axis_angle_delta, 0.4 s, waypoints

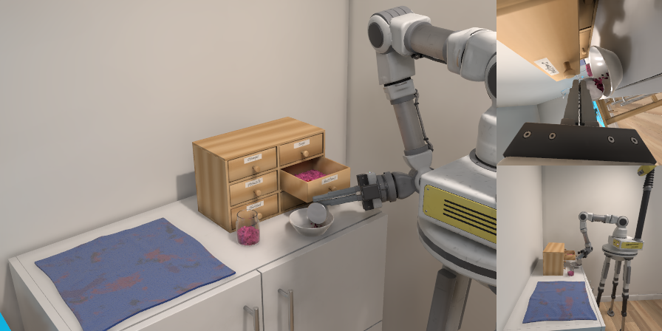R 422 82 79, 59 79 -17, -39 9 -92, 2. Camera -443 902 662, 75 -54 -38, -60 -80 -5

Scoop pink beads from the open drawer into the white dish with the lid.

position: -0.1 -1.2 -0.1; rotation: 0.96 0.21 -0.21 15.2; gripper: 0.0
